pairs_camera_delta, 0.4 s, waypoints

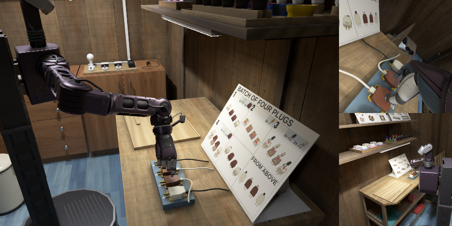R 3 183 841, 1 86 50, 22 49 -84, 28, tips 13 11 105, 13 67 105, 6 37 62, -8 34 55, -18 33 50. Base. Camera 587, -2 -91 -42

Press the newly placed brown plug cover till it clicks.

position x=+2 y=+17 z=-22 rotation rx=-5.0 ry=+0.6 rz=-1.2 grip=+1 thumb thumb_x=+0 thumb_y=+1 thumb_z=+0 index index_x=+0 index_y=+1 index_z=+1 middle middle_x=+0 middle_y=+0 middle_z=-1 little little_x=+1 little_y=+0 little_z=+0 | base forward=+0 left=+0 turn_left=+0.0
